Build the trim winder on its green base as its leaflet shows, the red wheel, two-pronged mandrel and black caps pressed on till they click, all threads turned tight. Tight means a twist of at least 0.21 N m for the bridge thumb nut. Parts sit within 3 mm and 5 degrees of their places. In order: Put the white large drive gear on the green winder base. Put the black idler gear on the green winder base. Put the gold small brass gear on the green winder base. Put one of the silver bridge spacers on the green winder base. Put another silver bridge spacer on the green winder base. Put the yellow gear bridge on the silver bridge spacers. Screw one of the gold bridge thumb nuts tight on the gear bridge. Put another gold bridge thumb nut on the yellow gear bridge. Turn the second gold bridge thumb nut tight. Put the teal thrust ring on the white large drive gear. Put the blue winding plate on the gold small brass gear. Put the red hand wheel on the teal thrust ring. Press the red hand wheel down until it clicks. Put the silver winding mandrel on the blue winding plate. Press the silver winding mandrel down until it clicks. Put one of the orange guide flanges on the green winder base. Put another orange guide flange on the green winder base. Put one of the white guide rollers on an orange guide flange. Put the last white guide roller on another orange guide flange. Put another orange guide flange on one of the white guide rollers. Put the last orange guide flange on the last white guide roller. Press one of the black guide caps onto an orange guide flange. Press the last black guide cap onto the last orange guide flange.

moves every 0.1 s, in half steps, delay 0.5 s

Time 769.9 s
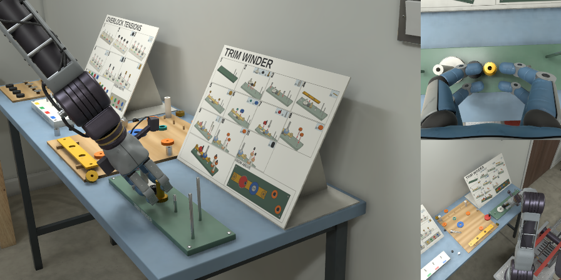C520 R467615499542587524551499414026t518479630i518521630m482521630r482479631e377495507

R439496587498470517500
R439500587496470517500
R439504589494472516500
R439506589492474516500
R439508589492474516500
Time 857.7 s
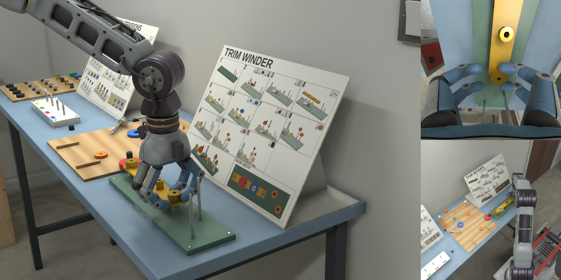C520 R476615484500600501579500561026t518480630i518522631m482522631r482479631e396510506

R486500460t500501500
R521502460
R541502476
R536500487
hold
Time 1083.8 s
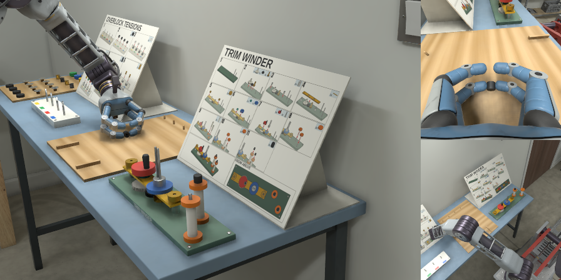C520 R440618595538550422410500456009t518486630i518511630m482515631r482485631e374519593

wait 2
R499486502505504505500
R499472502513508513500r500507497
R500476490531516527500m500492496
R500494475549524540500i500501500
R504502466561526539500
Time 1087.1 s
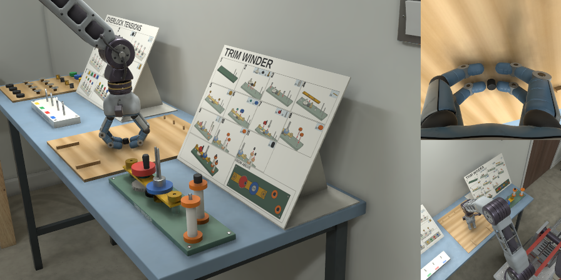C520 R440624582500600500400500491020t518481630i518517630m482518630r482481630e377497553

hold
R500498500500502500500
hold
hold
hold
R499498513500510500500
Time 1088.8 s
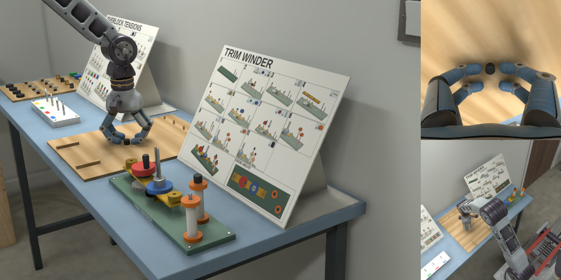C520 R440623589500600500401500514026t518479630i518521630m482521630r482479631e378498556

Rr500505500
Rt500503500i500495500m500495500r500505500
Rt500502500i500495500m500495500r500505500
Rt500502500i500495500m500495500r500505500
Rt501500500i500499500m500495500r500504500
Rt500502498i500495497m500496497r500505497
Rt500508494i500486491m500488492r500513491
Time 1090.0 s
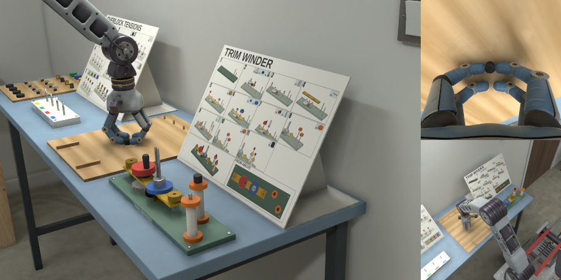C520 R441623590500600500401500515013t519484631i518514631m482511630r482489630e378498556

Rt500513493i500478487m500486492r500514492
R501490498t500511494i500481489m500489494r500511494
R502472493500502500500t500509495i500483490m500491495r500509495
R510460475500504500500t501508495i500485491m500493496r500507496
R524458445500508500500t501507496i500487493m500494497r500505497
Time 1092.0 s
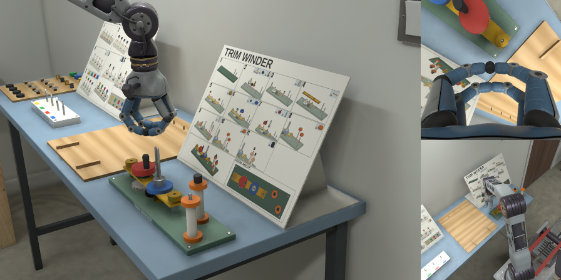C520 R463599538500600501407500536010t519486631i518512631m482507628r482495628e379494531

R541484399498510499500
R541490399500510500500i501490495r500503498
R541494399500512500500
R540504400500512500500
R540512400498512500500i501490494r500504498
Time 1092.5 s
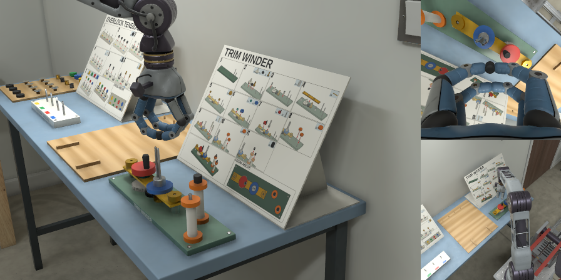C520 R474592511500600501412499547010t519486631i518512631m482507628r482495628e385499520

R536522409498510500500
R530530427500510498500i501489494
R521532450500508498500
R510528475
R504518491i501489494
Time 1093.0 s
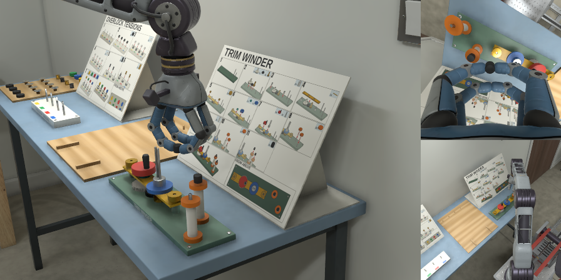C520 R485590484500600501417499556010t519486631i518512631m482507628r482494628e396509508

R501508498i501489494
Ri501489494
Ri501489494
Ri502489494
Ri502489494
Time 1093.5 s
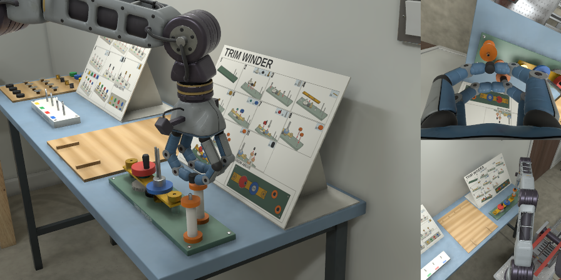C520 R492597467500600501421499562010t519486631i518512630m482507628r482495628e404521498

R500500500500502500500i502489494
Ri502489494
Ri502489494
Ri502489494
Ri502489494
Ri502489494
R497502497i502489494
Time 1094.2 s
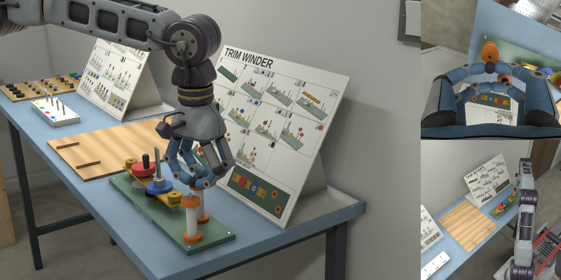C520 R492598467500600500422500562010t519486631i518512630m482507628r482495628e404522498

R491506488i502489494
R488510486i502489494
R494512491i502489494
R497514497i502489494
R500512498i502489494
R500508500i502489494
Ri502489494
Ri502489494
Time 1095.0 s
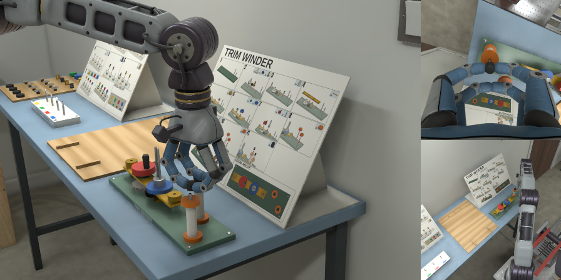C520 R490599465500600500422500563010t519486631i518512630m482507628r482495628e403521497

Ri502489494
Ri502489494
Rt499511493i502484490m500490493r500510493
Rt499516490i502477484m500483488r500517488
Rt500516489i502476483m500483487
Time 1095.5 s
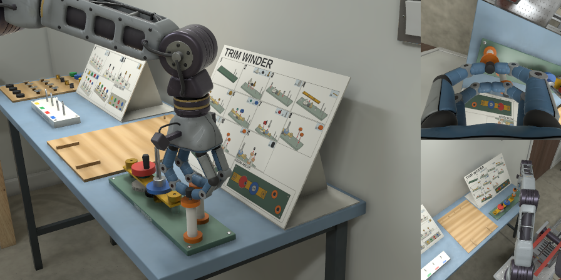C520 R490602464500600500422500562010t519486631i518512630m482507628r482495628e403521497

Rt501518489i502475483m500481487r500518487
Ri502474483
R500500500i502474483
Ri502474482
R500504500i502474482r500519487
R500512500i502474482
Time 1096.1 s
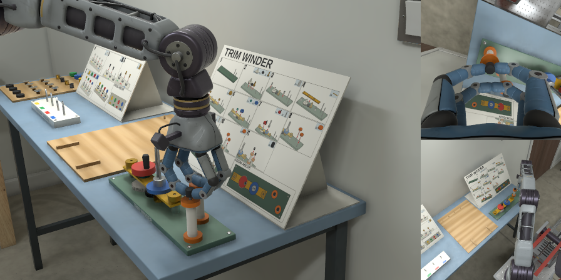C520 R490602464500600500422500562009t518486630i518512630m482506627r482495627e403521497

R500516500i502474482
R500516500i502474482
R500516500i502475483
Rt499516490i502475484
Ri502475485
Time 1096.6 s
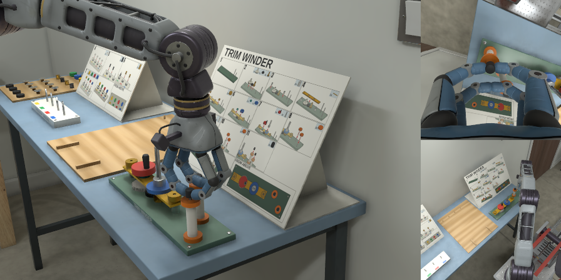C520 R490602464500600500422500562009t519487631i518512631m482506628r482495628e403521497

Ri503475485
Rt501516491i503475485
Ri503475485
Ri502475485
R500508500i502475485
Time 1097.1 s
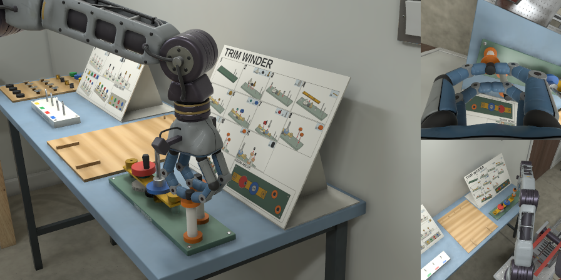C520 R490604464500600500422500562007t518488629i518512629m482506628r482495628e404522497

R500502500t499516491i503475485
R500498500i503475484
R500494500i503475484
Ri503475483
R500496502i503475483
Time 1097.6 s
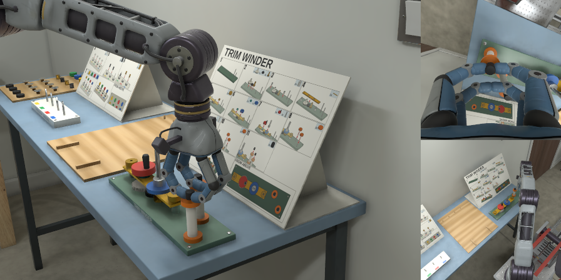C520 R490604464500600500422500562007t519488629i518511629m482506628r482495628e404522497

Ri503475482
Rt501517489i503475482
Ri503475482
Rt500509495i501486493m500490494r500510494
R500496500t499500500i500499500m500499500r500501500
R500496500498502500500t500499500i500499500m500501500r500499500
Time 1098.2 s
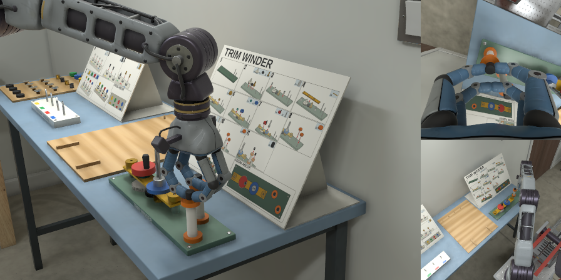C520 R490603464500600500422500563008t517487631i518511630m482506628r482495628e403522497

Rt500499499i500500499
Ri500500499
Rt500500499i500500499m500501500r500499500
Rt500496500i500504499m500504500r500495500
Rt500492500i500508499m500511501r500488501
Rt501491500i500509499m500512502r500487502
Rt501497500i500505500
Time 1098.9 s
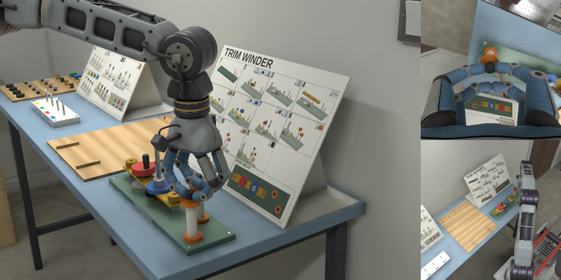C520 R490602464500600500422500563013t517484631i518514631m482508629r482494628e403521497

Rt501501499m500505501
Ri500499500
Rt500500499i500501500m500503500r500497500
Rt500496500i500504500m500506500r500494500
R499490502500502500500t500492500i500508500m500509500r500491500
R498472507t500491501i500510500m500510500r500490500
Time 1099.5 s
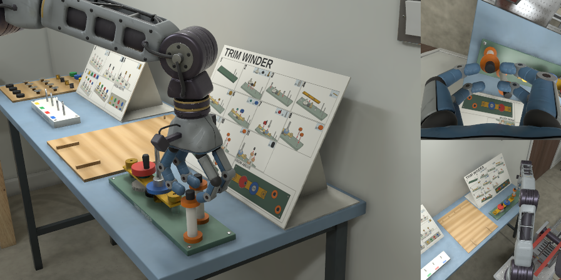C520 R490602464500600500422500563029t518477631i518522630m482519631r482481630e403521497

R489456523500506500500i500507500m500507500
R474446547500514500500
R465440568500520500500
R461438575502522500500
R461438575502522501500
R464436573500522502500
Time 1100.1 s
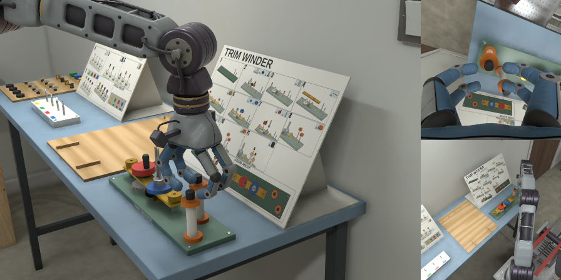C520 R490600465500600499423500564040t519471630i518528631m482528631r482472631e403520498

R470440565500522502500
R473446552500518500500
R481460540502512501500
R488476526502508501500
R495488514
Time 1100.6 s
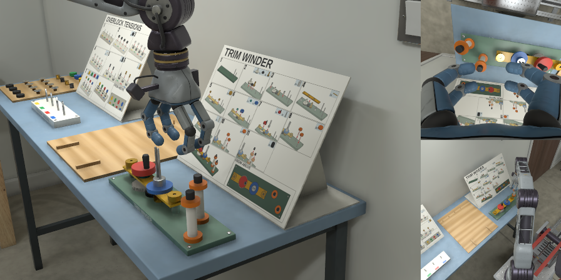C520 R481584481501600500435500576047t518468631i518532631m482532631r482468630e391505507

R497496505500502500500
hold
R500500500
hold
hold
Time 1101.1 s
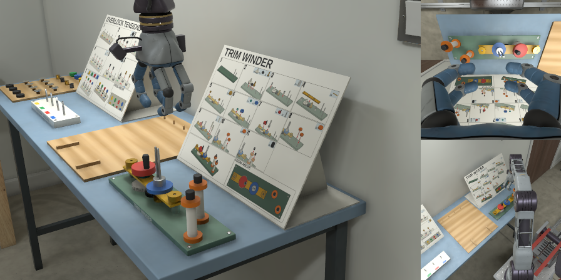C520 R475572494500600500447500585047t518468631i518532631m482532631r482468630e383498514

hold
hold
hold
hold
hold
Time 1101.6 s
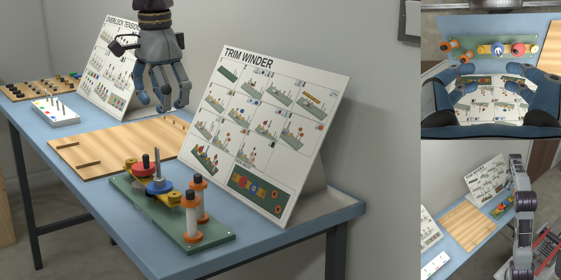C520 R474571495500600500448500585047t518468631i518532631m482532631r482468630e383497514

hold
hold
hold
hold
hold
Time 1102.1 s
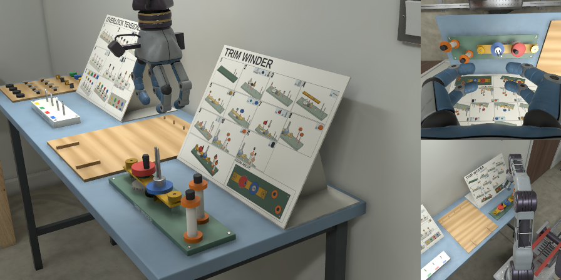C520 R475571495500600500448500585047t518468631i518532631m482532631r482468630e383497514

done
